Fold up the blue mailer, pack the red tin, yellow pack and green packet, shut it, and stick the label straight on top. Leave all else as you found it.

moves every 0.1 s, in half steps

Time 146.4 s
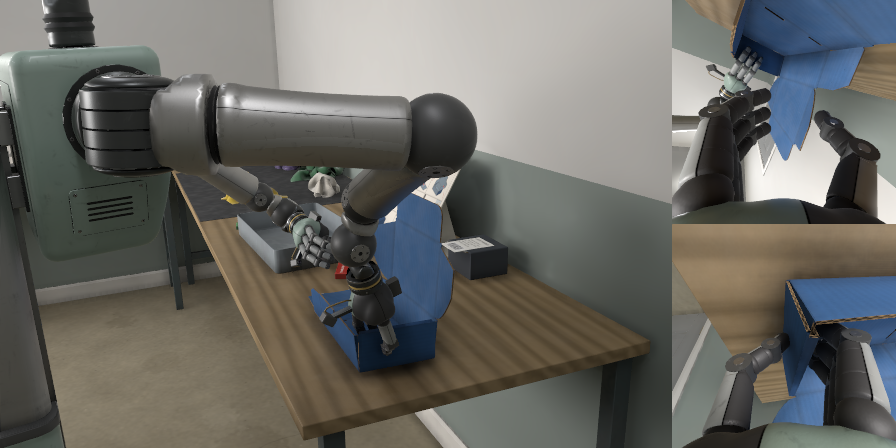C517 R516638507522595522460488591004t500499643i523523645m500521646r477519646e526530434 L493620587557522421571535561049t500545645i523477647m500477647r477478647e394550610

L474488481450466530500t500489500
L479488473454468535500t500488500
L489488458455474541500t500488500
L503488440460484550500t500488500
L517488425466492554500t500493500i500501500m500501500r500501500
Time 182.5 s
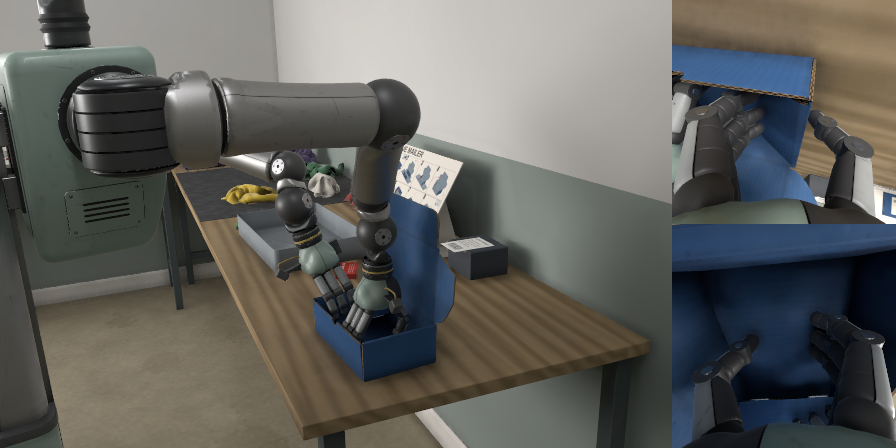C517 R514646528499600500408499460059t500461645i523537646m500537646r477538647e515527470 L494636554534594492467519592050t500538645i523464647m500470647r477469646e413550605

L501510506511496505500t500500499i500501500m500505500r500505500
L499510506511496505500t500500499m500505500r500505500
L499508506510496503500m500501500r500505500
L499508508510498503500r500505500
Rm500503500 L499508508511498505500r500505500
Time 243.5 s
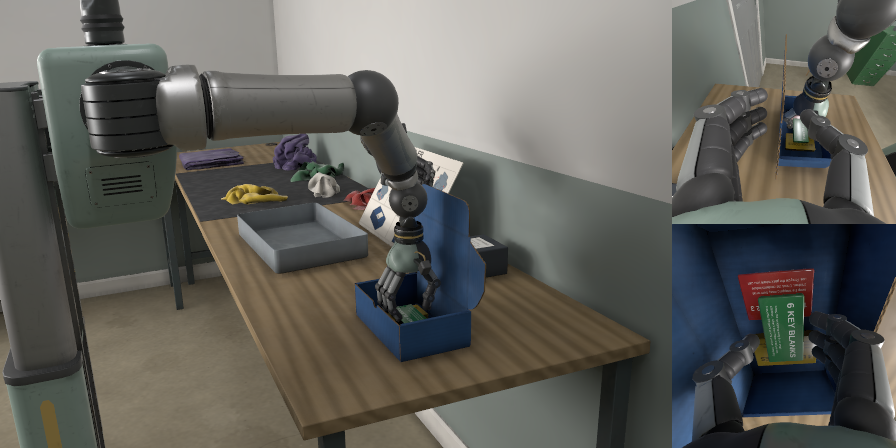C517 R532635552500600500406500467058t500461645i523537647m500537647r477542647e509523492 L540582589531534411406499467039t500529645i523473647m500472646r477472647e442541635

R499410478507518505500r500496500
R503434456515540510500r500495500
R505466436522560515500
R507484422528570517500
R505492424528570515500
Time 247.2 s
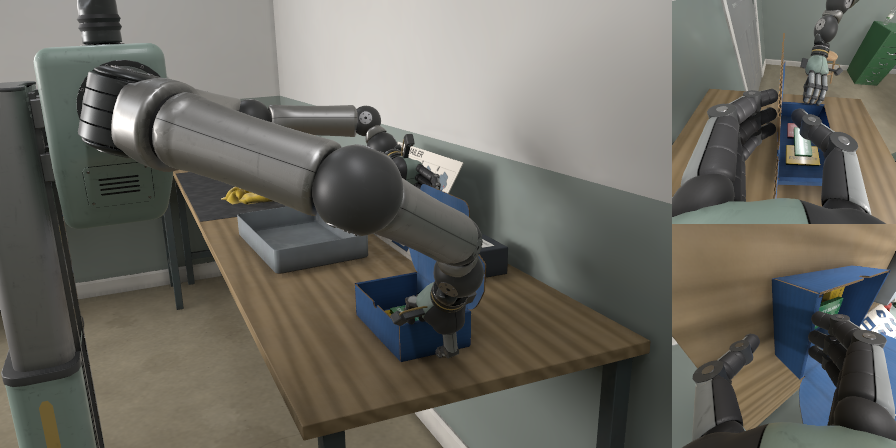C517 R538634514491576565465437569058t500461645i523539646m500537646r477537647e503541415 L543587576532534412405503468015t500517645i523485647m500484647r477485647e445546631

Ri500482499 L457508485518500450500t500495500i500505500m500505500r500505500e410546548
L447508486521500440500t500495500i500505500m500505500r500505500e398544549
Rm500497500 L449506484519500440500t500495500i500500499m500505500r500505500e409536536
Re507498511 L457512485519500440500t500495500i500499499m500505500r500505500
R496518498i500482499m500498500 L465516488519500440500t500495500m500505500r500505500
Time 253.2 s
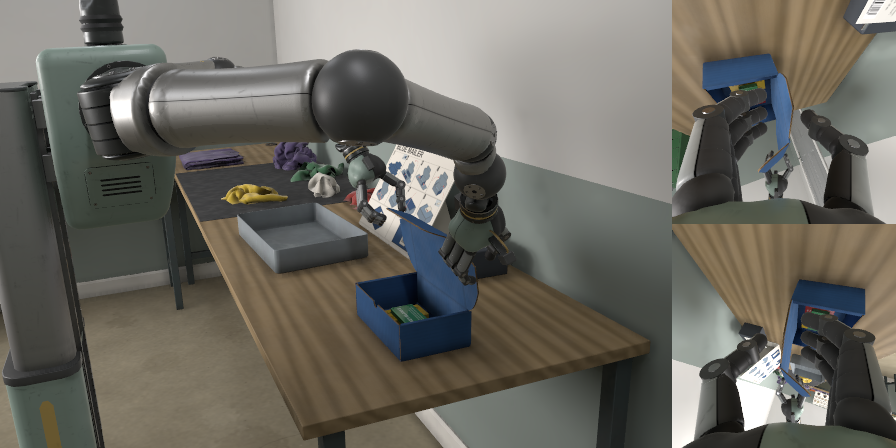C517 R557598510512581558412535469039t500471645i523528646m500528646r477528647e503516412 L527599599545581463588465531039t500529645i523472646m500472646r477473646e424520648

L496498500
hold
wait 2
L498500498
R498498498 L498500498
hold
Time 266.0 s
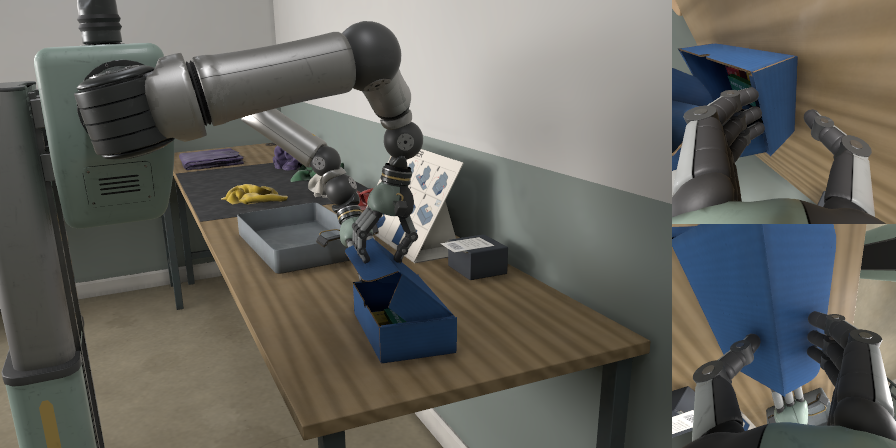C517 R517606549478598496404478482056t500462645i523536647m500536647r477536647e510508486 L513634585525576440496562578050t500533645i523463646m500466646r477469646e434533642

Li500509500m500504500
Li500511500m500505500
R500502496500500498500i500498500m500498500r500498500 Li500512500m500506500
R501506494502500484500t500501500i500494500m500495500r500494500 Li500513500
R503512492505500470500t500499500i500491500m500491500r500491500 Li500514500m500507501
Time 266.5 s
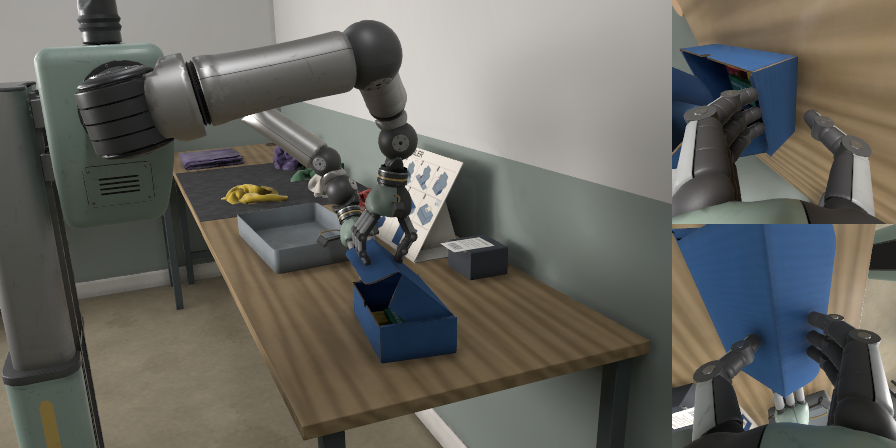C517 R517607548486599497403486481053t500463645i523533647m500533647r477534647e510507484 L513634585525576440497563578049t500533645i523463646m500466646r477469646e434533642

R501514492508500465500t500499500i500488499m500489500r500488499 Li500515499
R501514494508500463500t500501500i500499499m500501500r500499499 Li500516499m500507500
R500514498508500465500t500507499i500501499m500501499r500501499 Li500516499m500507500
R498518498508500465500t500509499i500499499m500500499r500500499 Li500516499m500507500
R498520498506500462500r500498500e494496517 Li500517498m500507500
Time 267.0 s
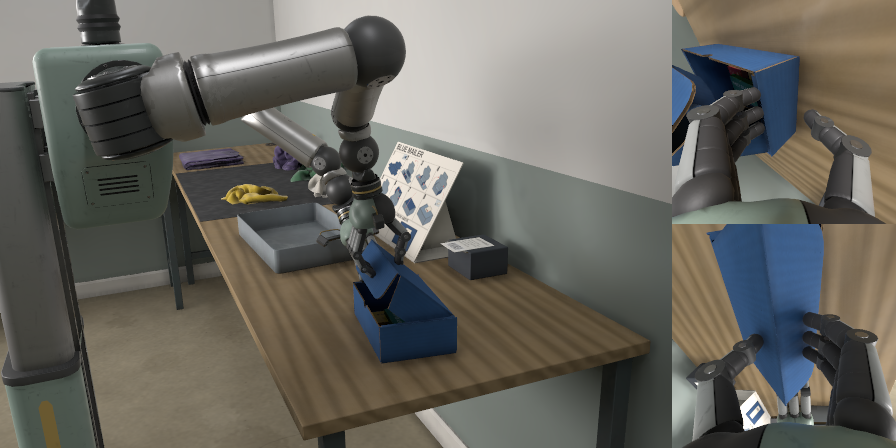C517 R518611548520598504404521482044t500467644i523529646m500529646r477529646e511506480 L513634584525576440497563578047t500533645i523465647m500468647r477469646e434533642

R498518498506500466500r500497500
R498510498505500478500i500496500m500497500r500497500 Li500517498m500507500
R498508498501500490500 Li500518498
R496520496502500484500t500503500i500497500m500497500r500497500
R491534495505500474500 Li500519497
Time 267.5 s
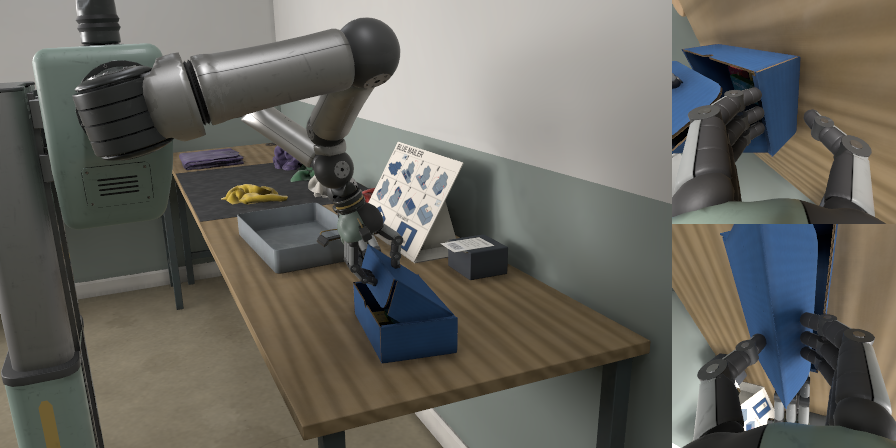C517 R517615548539592508410540483039t500470644i523527646m500527646r477527646e510506485 L514633584525576440497563578046t500533645i523466647m500469647r477469646e434533642

R487538494506500468500t500503500i500497500m500497500r500497500
R487540494506500468500 Li500519497
R487542494506500468500 Li500520497
R490538497505500470500m500498500 Lm500506499
R494524497504500482500
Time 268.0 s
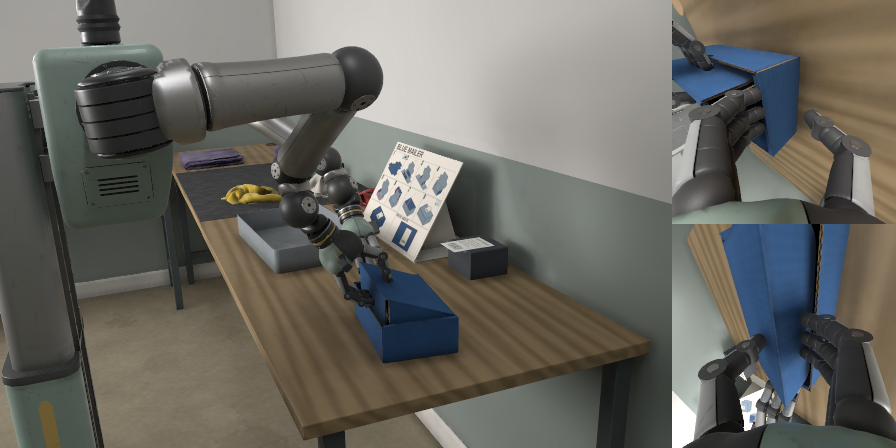C517 R513624547563577513425564485038t500470644i523526646m500526646r477526646e505516500 L514633584525576440496563577046t500533645i523467647m500469647r477469646e435533642

Li500520497
R502504498 L494522499i500521496
hold
hold
hold
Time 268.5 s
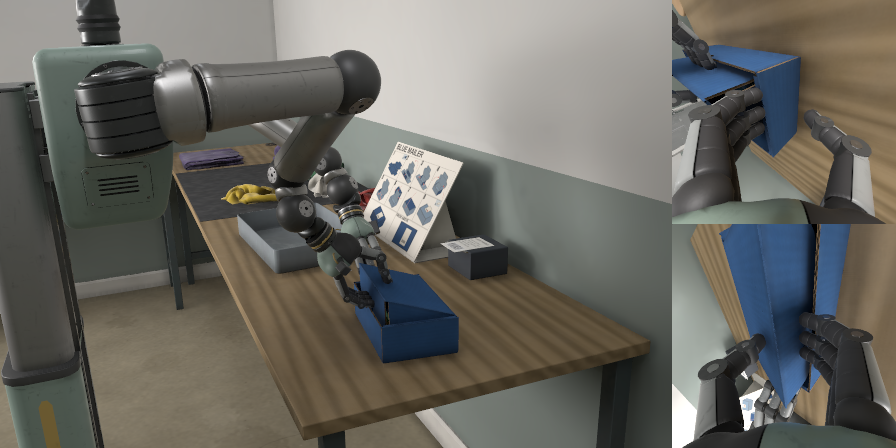C517 R513625547564576513425565486038t500470644i523526646m500526646r477526646e504518501 L514633584525576439496563577045t500533645i523468646m500470647r477469646e435533642

R500504498497502506500i500499500m500499500r500499500 L496504502t500499500i500512499m500504499r500501500
R496506498497500512500t500501500 L497486506508498501500t500495500i500503500m500502499r500505500
R494506495496500514500t500499500i500501500m500501500r500501500 L495474526t500492500i500500499m500501500r500508500
R493504491496500514500e510490479 L490462549504498498500t500495500i500499499m500498500r500505500
R491504491496500516500m500501500r500502500e510488481 L491452561500492498500t500495500i500497500r500505500
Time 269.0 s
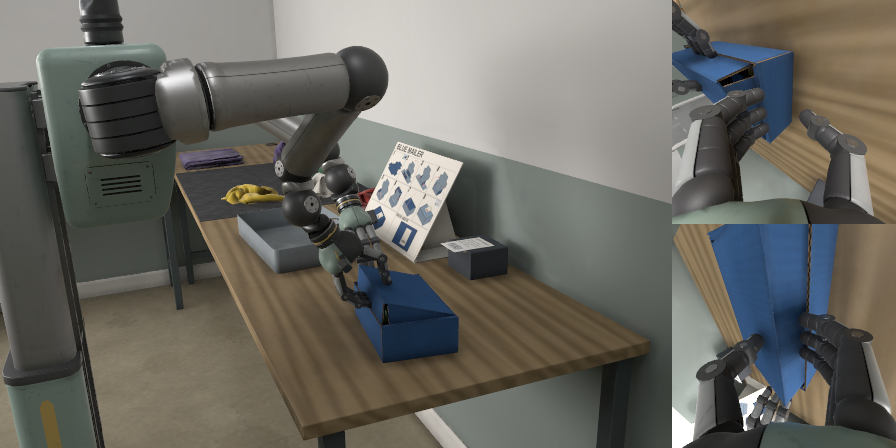C517 R512625547556582511419557484042t500467645i523525646m500527646r477526646e505516498 L513627592526577442494561579038t500527645i523469646m500472646r477475646e431529644

R491504491496500516500t500501500i500503500m500501500r500503500e510492481 L499444564498482498500t500499500i500500501m500501500r500499500
R489508493497500512500t500499500i500504500m500503500r500504500e508504483 L511450558496464498500t500493498i500504499m500505499r500503499
R487514492497500510500t500495500i500511500m500508500r500510500e505510489 L526458551492448497500t500499500i500501500m500501500r500501500
R487518492499500508500t500491499i500513500m500511500r500512500 L533466544490442499500t500497500i500504500m500503500r500503500
R489520495499500506500t500492499i500510500 L537470543490440497500i500504501m500504501
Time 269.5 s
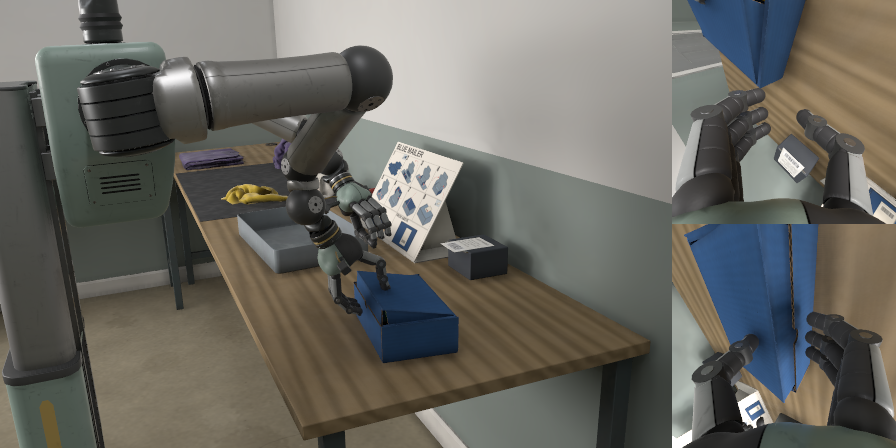C517 R509628546549587510415550483058t500459645i523536646m500535646r477535646e507516495 L519616607549573453465566566032t500524645i523471646m500474646r477478646e417526651

R491520495499500508500t500493500i500505501r500505501 L538474539492440497500
R494516495497500512500m500503500 L540476537492440497500i500505500m500504500
R498514496496500514500 L544478533491440495500i500502500m500501500
R498516498499500512500t500499500 L547484532490440497500t500490497i500505498m500505498r500505499e515506496
R498516498499500510500t500501501 L551488530492440497500t500500501i500502500m500501500r500500501
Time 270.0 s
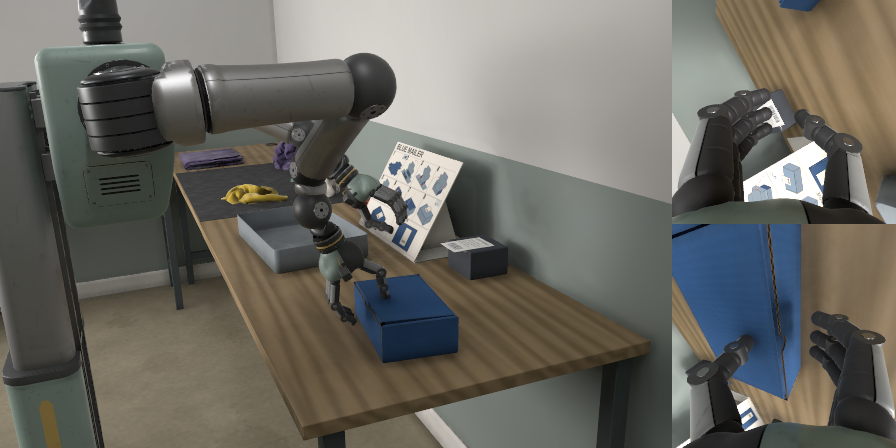C517 R508633545540591508411541482067t500454645i523539647m500538646r477539647e508519492 L532610618570569481438572531022t500520644i523477646m500479646r477480646e414529651

R498516498499500510500 L555492527492442497500t500501500i500503500
R498510498t500502501 L557498527492440497500r500498501
Rt500503500 L560502525492440497500r500499500
Rt500504500 L563504525492438497500
Rt500505500 L562504523492442497500e577522457
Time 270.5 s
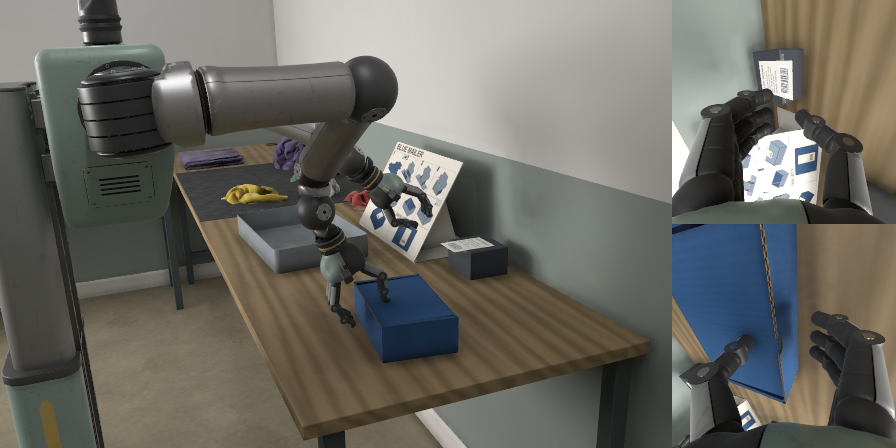C517 R508634545538592508409539482067t500454645i523539647m500539646r477539647e509520491 L548611627572567516434574487026t500522644i523479647m500479647r477479647e428534645

Rt500505500 L537502512496466498500e552508470
Rt500506500 L510500501500488500500e522504486
Le509500495
Rt500506501
Rt500507501
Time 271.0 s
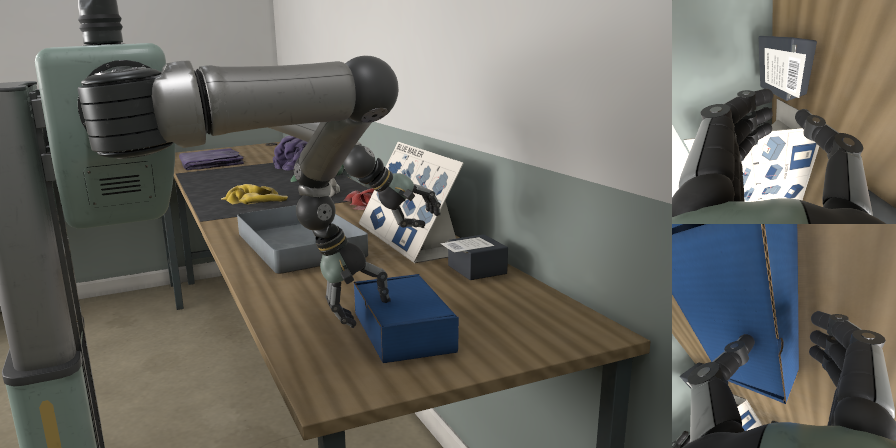C517 R508634545538592508410539482066t500455645i523539647m500539646r477539647e509520491 L551611628571567523436574479026t500523644i523479647m500479647r477479647e434534642

L500498496
Rt500508500
R496494496t500505500i500496500m500497501r500496500 L500514496503500490500
R496470496t500507500i500493500m500493501r500493500 L500540496509500473500
R500448496t500509500i500490500m500490501r500490500 L497560494513500459500
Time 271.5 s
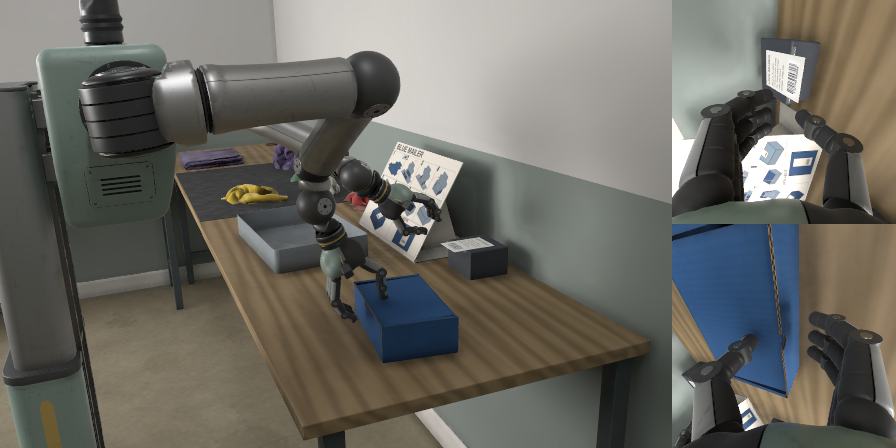C517 R508630545537593508409538482057t500460645i523535647m500535647r477535647e509518490 L552617628578557525446582483026t500523644i523479647m500479647r477479647e433538642

R509438491502500504500t500510500i500489500m500488500r500489500 L494562495513500455500
R520438482503500508500t500511500i500488500m500488500r500488500e511450453 L496560496515500455500
R544448465506500517500t500512500i500494500m500494500r500494500e520458414 L510552499515500461500
R566458449507498525500t500506500i500494500m500495500r500495500 L524542503512500467500
R579468441511498529500t500506500 L534526504507502479500
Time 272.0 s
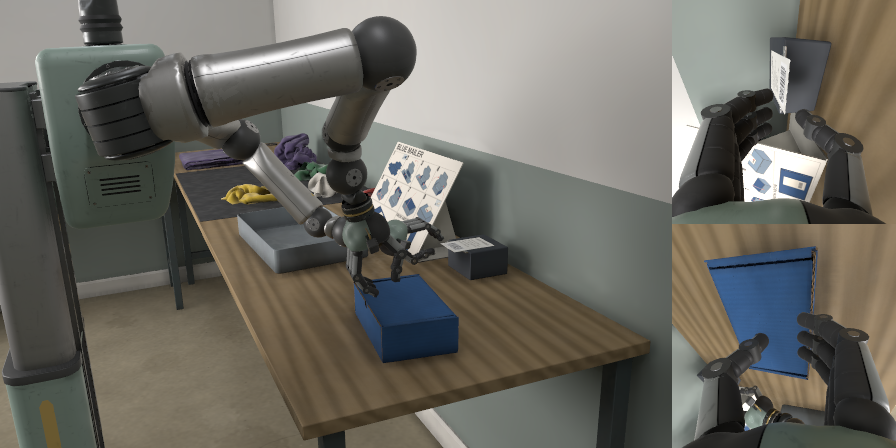C517 R519616537523596512405525483032t500473645i523523647m500523647r477523647e513506471 L556631629592525530476597492026t500523644i523479647m500479647r477479647e437557632

R582472439511498529500t500502499i500498499m500497499r500498499 L534512504503502490500e529526459
R579474441511496527500t500507498i500496499m500496499r500496499 L533504510503500494500
R579472443511496527500t500503500i500500499m500499500r500499500 L531502512
R579472441511498529500t500504500i500499500m500499500r500498500 L517502506500500498500
R575474444511498527500t500500501i500501500m500501500r500501500
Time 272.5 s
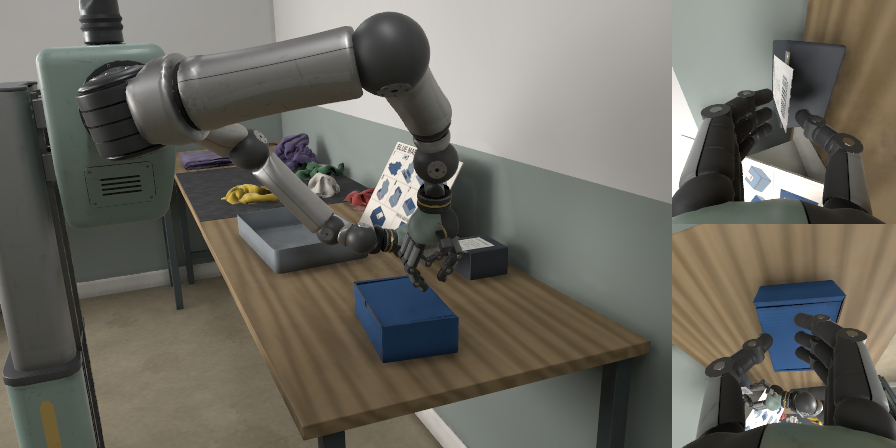C517 R541609521496597523402500482025t500478645i523520646m500520647r477520647e514506445 L563632631593521530480598494026t500523644i523479647m500479647r477479647e442562624

R549484463506498517500m500501500r500501500 L498500500
R516494488501500506500t500499500
R498498500
hold
hold
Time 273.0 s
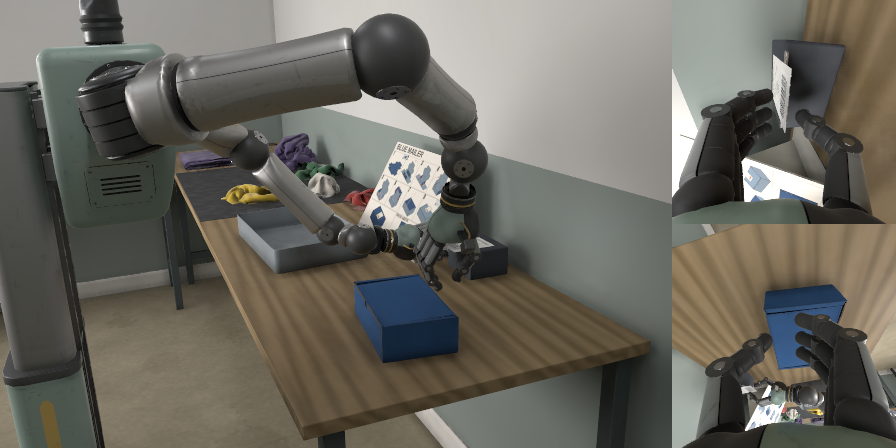C517 R545607519491596525402495481026t500477645i523521646m500521647r477521646e513506442 L563632631593521530480598493026t500523644i523479647m500479647r477479647e442563623

hold
Lt500485500i500498500m500510499r500498500
Lm500515495
Lm500515494
Lt500493499m500515494
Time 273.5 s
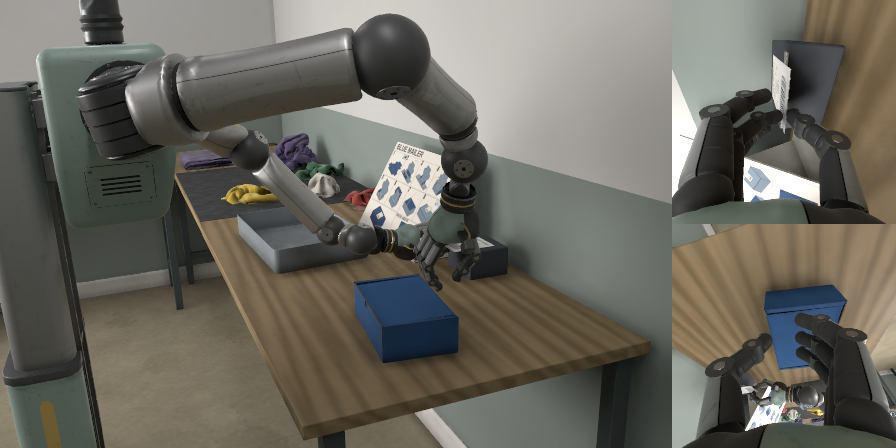C517 R545607518491596525402496481026t500477645i523521646m500521647r477521646e513506442 L563632631593521530480598494000t500510645i523477647m500493642r477477647e442563623

Lm500514493
Lm500514492
Lt500496499m500514492
Lt500494498m500513492
Lt500492497m500513492
Lt500489496
Lt500488495
Lt500486494
L496496498
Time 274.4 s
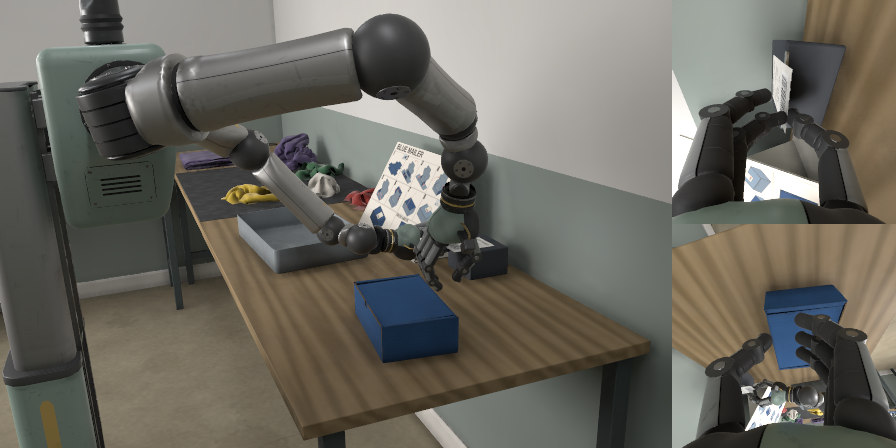C517 R545607519491596525402496481026t500477645i523521646m500521647r477521646e513506443 L564632631593521530480598494000t500509645i523477647m500497640r477477647e442563623

L492480497503500494500
L488460497503500490500t500499499
L481444494503500492500t500498498
L479432493e488458537
L473426491t500494496e483448542
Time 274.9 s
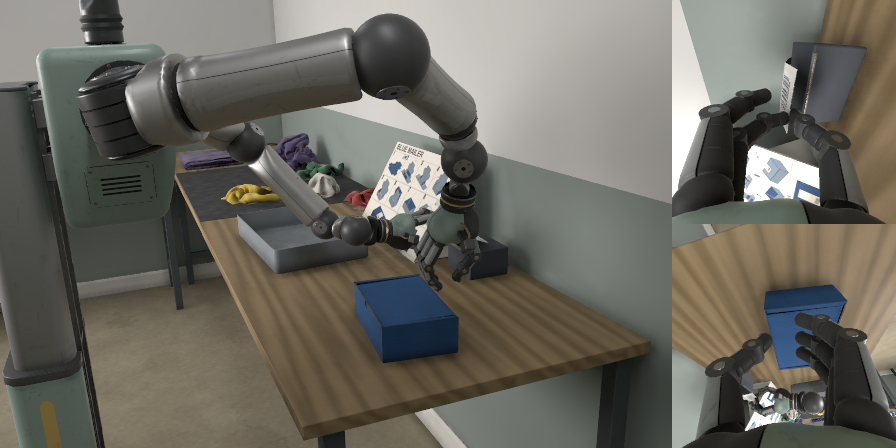C517 R545607518491596525402496481026t500477645i523521646m500521647r477521646e513506442 L560621630594516531485599495000t500512645i523477647m500499639r477477647e440557630

L467424488498500502500t500490495e472444547
L453422485497500506500t500486494e462442552
L446422482497500508500
L461450485
hold
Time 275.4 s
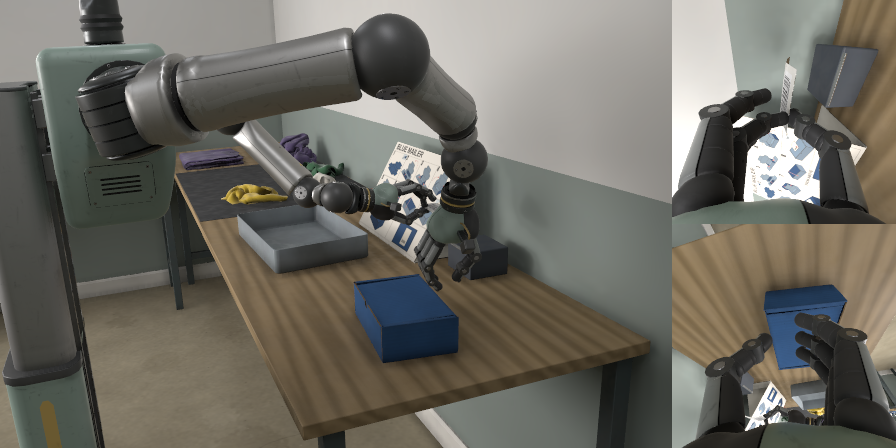C517 R545607519491597525402496481026t500477645i523521646m500521647r477521646e513506443 L549603626593521530480598493000t500511645i523477647m500499639r477477647e430543642

L498498498t500496499
Lt500494499
L495498491t500491498
L475498459500502500500t500488496
L453496420500504500500t500485494e509508493
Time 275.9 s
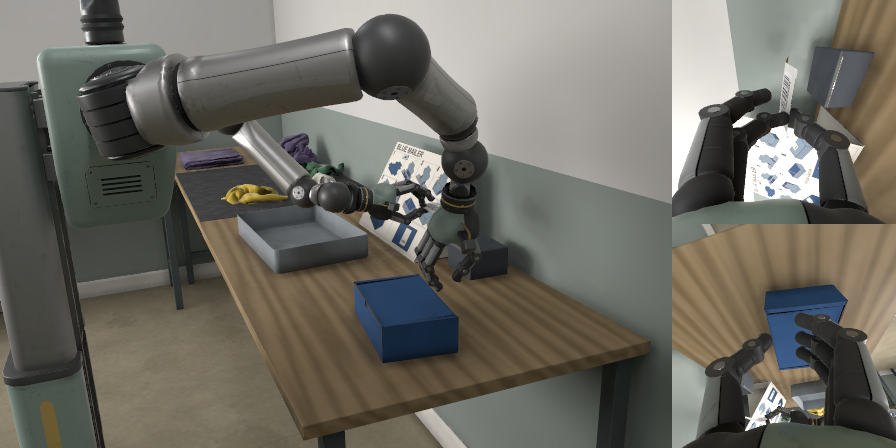C517 R545608519491597525402495481026t500477645i523521646m500521647r477521646e513506443 L547603623593521530480598493000t500511646i523477647m500499639r477477647e429543642

L443496403502506500500t500482492e518508488
L443496399502506500500e514528483
L445498401500504498500e511546477
L445498403500504498500e518552468
L445498401500506498500t500498498e513566461
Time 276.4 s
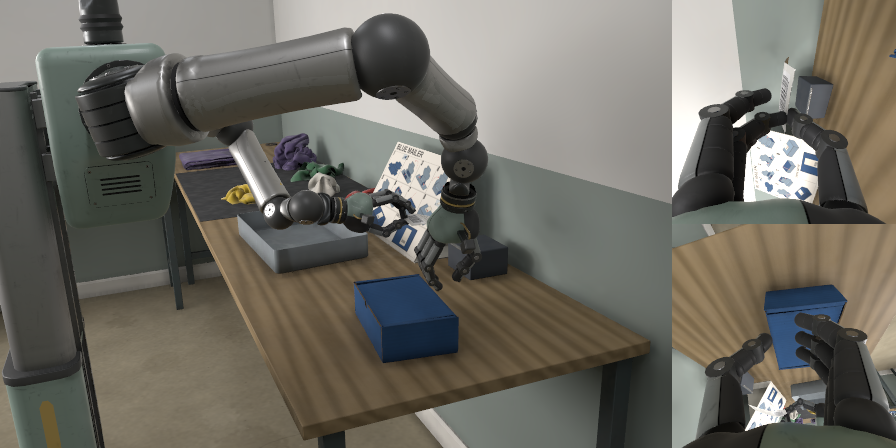C517 R545607519491596525402496481026t500477645i523521646m500521647r477521646e513506443 L532602596594521525479598495000t500509645i523477647m500497640r477477647e432551638

L445498401500506498500t500498497e497586455
L446498407500504498500t500497495e486596450
L452498412500504498500t500493494e476598445
L458500409500504498500t500489493e456612430
L465502399t500484493e444620409
